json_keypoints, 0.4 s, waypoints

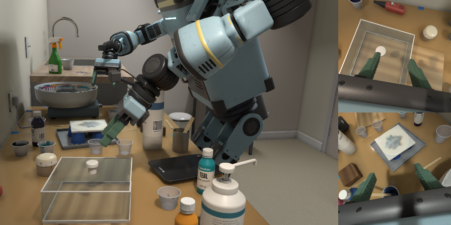R 400 -191 873, 22 67 -71, 95 -30 0, 84. L 419 459 852, 62 -6 -78, -9 -100 0, 60. Base. Camera 455 1231 1117, -23 -94 -25, -97 23 5
{"right": {"points": [373.6, -272.2, 957.7, 350.2, -175.7, 872.8, 448.8, -207.2, 872.9]}, "left": {"points": [344.5, 465.5, 945.6, 415.5, 419.0, 851.8, 423.0, 498.5, 852.0]}, "base": [0.0, 0.0, 0.000]}

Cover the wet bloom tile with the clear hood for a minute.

{"right": {"points": [373.5, -272.1, 957.8, 350.1, -175.6, 872.8, 448.8, -207.1, 873.0]}, "left": {"points": [337.4, 467.5, 943.5, 421.3, 446.9, 851.2, 401.2, 524.2, 850.2]}}
